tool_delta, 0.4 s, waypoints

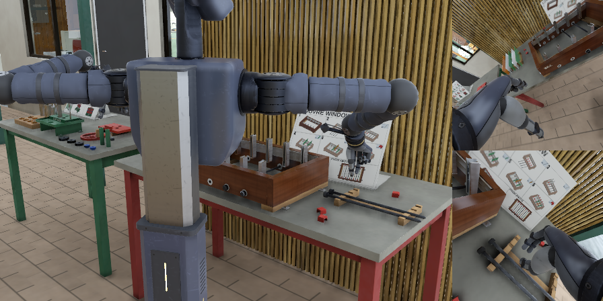R 450 555 1607, 0 100 1, 51 0 86, 17, tips 15 30 124, 24 63 125, 7 63 125, -10 40 66, -22 39 59. L -416 350 1695, 0 100 0, -56 0 -83, 96, tips 15 12 123, 21 -106 124, 4 -106 125, -13 -107 122, -28 -104 102. Base. Camera 683, 0 28 96, 100 1 0

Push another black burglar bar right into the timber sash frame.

R438488546500499525501t500500500i500500500m500500500r500500500l500500500 L500500500
